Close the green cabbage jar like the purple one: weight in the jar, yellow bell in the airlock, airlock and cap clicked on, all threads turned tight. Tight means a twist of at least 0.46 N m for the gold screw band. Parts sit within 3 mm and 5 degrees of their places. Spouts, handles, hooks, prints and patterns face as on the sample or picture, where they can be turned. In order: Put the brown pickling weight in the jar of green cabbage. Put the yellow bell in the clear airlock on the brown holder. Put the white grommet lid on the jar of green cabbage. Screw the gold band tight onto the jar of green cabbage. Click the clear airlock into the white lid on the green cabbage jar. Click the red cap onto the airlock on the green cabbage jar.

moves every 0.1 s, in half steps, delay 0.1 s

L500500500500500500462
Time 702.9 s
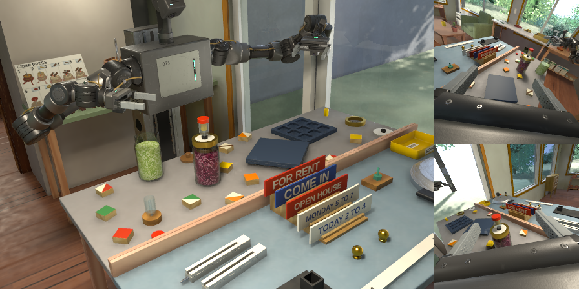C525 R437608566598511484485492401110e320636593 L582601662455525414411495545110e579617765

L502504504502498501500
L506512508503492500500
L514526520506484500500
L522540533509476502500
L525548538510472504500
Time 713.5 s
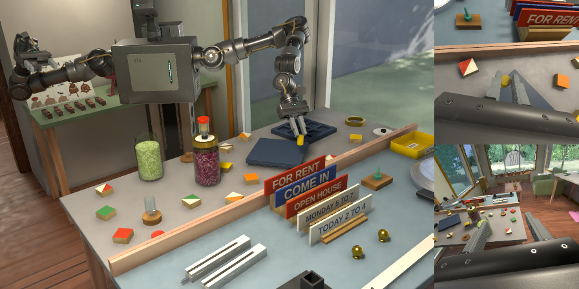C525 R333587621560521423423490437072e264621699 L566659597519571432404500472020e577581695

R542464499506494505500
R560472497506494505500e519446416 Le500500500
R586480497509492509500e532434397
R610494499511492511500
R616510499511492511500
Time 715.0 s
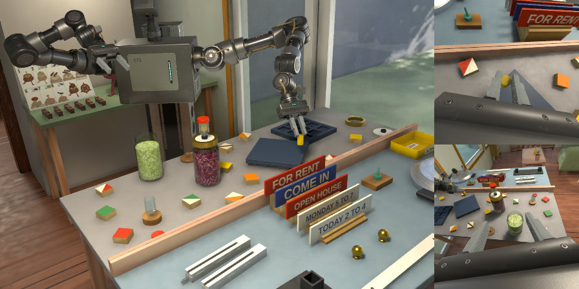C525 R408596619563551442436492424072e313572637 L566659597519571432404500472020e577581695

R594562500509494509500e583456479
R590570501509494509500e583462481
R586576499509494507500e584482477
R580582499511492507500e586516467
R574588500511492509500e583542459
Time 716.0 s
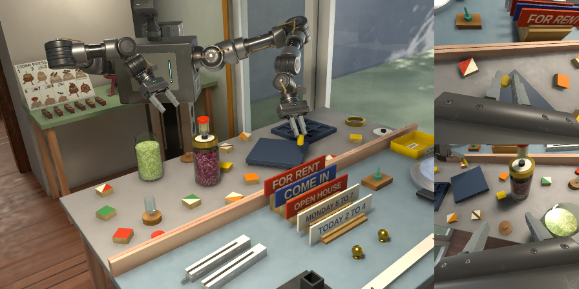C525 R447636619559569458446496416072e351579623 L566659597519571432404500472020e577581695

R534610501509494507500
R528612502509494507500
R522606502509494507500
R516594503508494505500e512570499
R510574503506496503500
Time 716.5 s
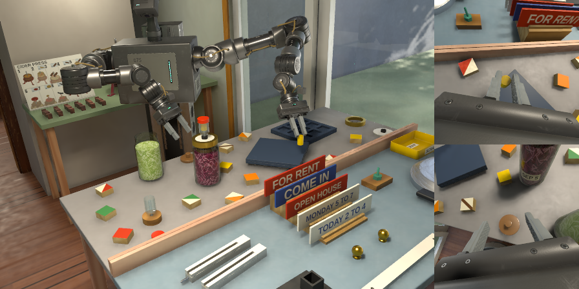C525 R456667619555577468451499413072e361606619 L566659597519571432404500472020e577581695

R506550502502498504500
R502528500
hold
R500502500502500500500
hold
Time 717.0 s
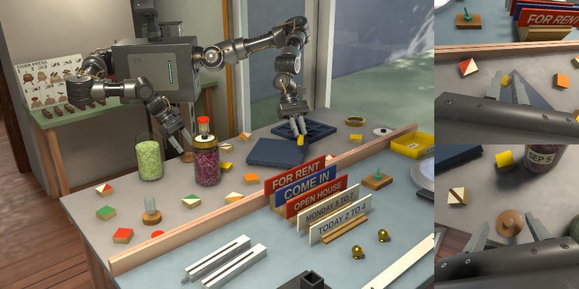C525 R457677619554579470453499412072e362611619 L566659597519571432404500472020e577581695

hold
R500504500500500500470
R504512498
R506520496
R507524493
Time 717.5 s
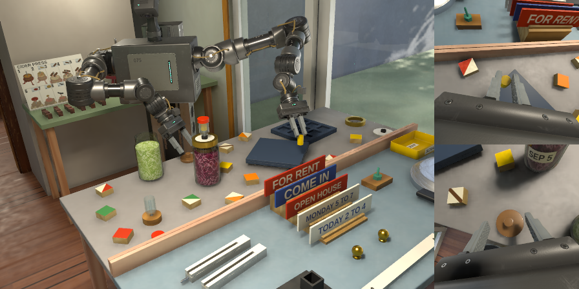C525 R458678619554579471453500412064e362612619 L566659597519571432404500472020e577581695

R507524493
R506518496
R502508498498500498500
R500502500498500498460
R500502502500500500460
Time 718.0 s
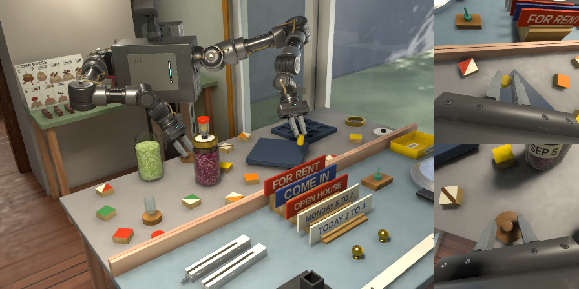C525 R459682618554579471453500412042e363616620 L566659597519571432404500472020e577581695

R500502500500500500460
R500502500500500500463
hold
hold
hold
hold
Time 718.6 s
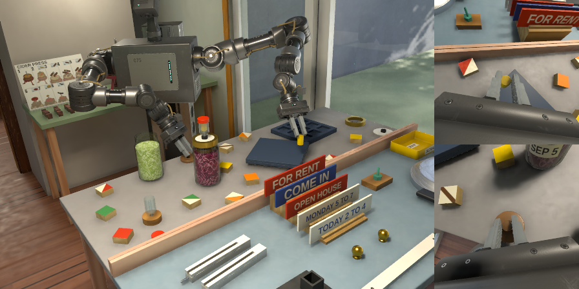C525 R459683618554579471453500412020e363616620 L566659597519571432404500472020e577581695

R500488500
R500472500
R498444498500506500500
R492422497500512500500
R483400491500518500500
R477390486500522500500
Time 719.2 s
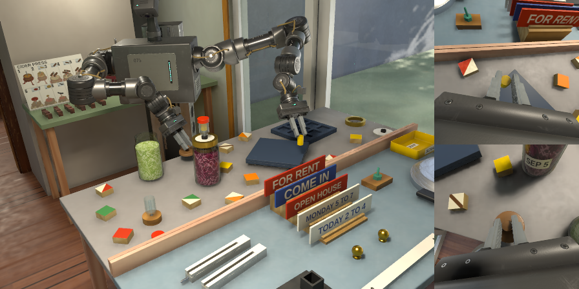C525 R458670617553579468448500415020e364604619 L566659597519571432404500472020e577581695

R466386481500522500500
R460388477500522500500e481392516
R456388476500522500500e474376526
R454390476500522500500e473384532
R445398470500524500500e465388541
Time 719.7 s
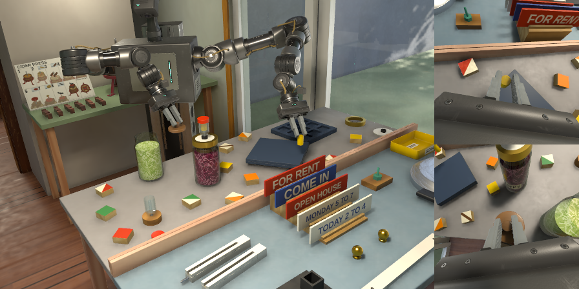C525 R450645613547579459434500425020e361581623 L566659597519571432404500472020e577581695

R435414465500526500500e455404542
R418442456500528500500e446436532
R408476451500530500500
R412510453500526500500e446498506
R425530460500520500500e456496508
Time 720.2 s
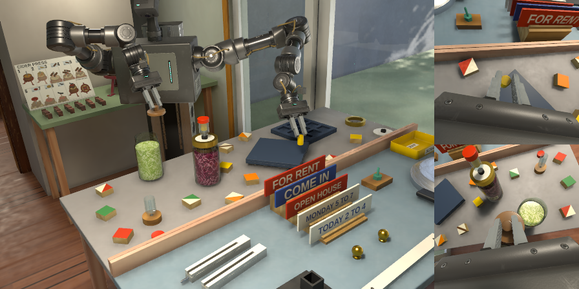C525 R432627603536579449418500443020e348562631 L566659597519571432404500472020e577581695

R446532472500514500500e470498506
R467520485500508500500
R486510495
hold
R500500500
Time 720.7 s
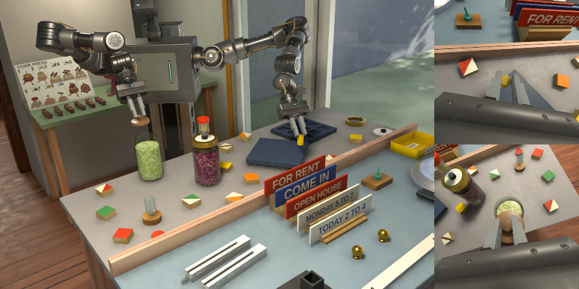C525 R420633597530579446412500452020e341563631 L566659597519571432404500472020e577581695

hold
hold
R504500496498502500500
R507502487
R514508473
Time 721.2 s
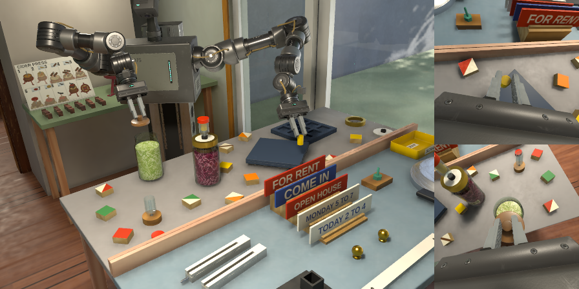C525 R421633595529578445412500453020e342563631 L566659597519571432404500472020e577581695

R519510462
R521514456500498500500
R521518458
R514526471
R509532487
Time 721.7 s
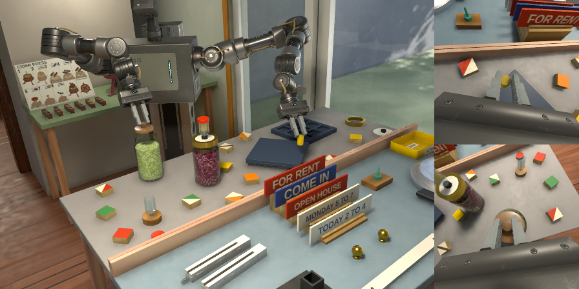C525 R425637586530579446412500452020e345568628 L566659597519571432404500472020e577581695

R502538498
R500542500
R498542500
R500538500
R500532502
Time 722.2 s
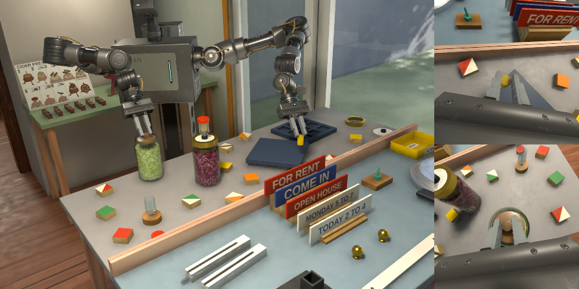C525 R426647585530578445412500452020e347575625 L566659597519571432404500472020e577581695

R500522502
R498510502
R498502500
hold
hold
R500500500
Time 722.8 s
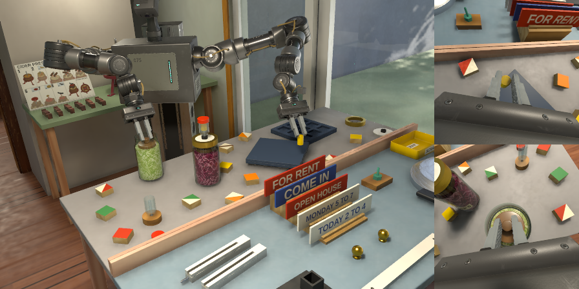C525 R426651585530578445412500452020e347578624 L566659597519571432404500472020e577581695

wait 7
R500500500500500500510
R500500500500500500509
hold
hold
R498498500 L498498498
R498490500 L493496491
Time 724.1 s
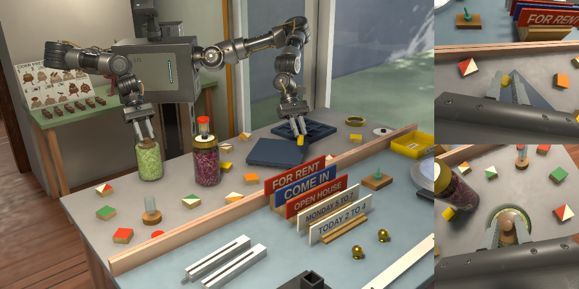C525 R426651585530578445412500452029e347578624 L566659597519571432404500472020e577581695

R498476500 L484490479
R496454500498502500500 L471482460500502500500
R492440503498504500540 L461474445
R481442512498506498540 L459472439
R467452519496506498540 L461472441500500500500e495676412
